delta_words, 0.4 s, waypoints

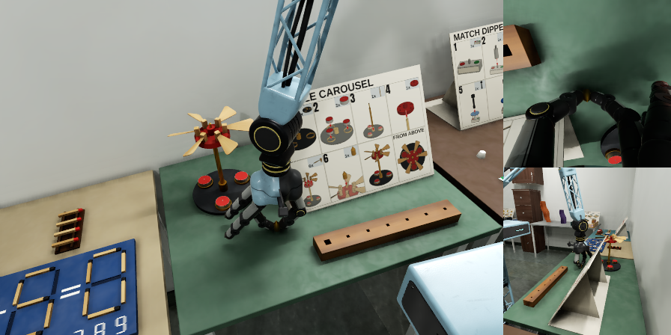R -1 626 528, -5 100 0, -100 -5 -4, 9, tips 0 -18 175, 30 114 166, 0 15 178, -30 116 165. Camera 653, -6 64 76, 100 10 0

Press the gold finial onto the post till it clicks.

R left 26 up 61 near 11 close 9t500522490i500488507m500467483r500489507
